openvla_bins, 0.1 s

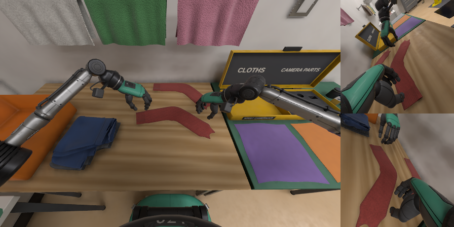R 158 2 524, 0 65 76, -70 -54 47, 35, tips 15 22 124, 21 72 125, 4 71 126, -13 72 121, -27 74 109. L -136 -27 522, 2 64 77, -99 14 -8, 32, tips 15 -24 124, 21 -70 125, 4 -71 125, -13 -71 122, -28 -73 109. Base. Head 0 41. Camera 465, 0 -64 -77

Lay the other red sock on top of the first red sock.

129 124 130 128 129 130 92 128 128 128 128 128 128 128 128 128 128 128 128 128 128 128 130 120 133 129 121 118 85 128 128 128 128 128 128 128 128 128 128 128 128 128 128 128 128 128 128 128 128
